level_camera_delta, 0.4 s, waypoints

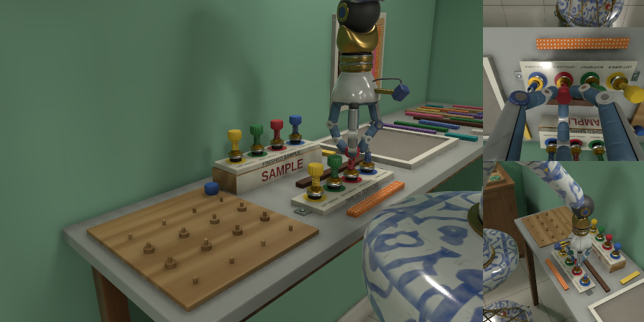R 210 234 760, 1 100 0, -97 1 -23, 21, tips 0 -18 146, 17 9 145, -16 9 146. Base. Camera 314, -1 32 95, 100 4 0

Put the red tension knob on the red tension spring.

R500500500501578500484t500519490i476485484m523485485 B500500500
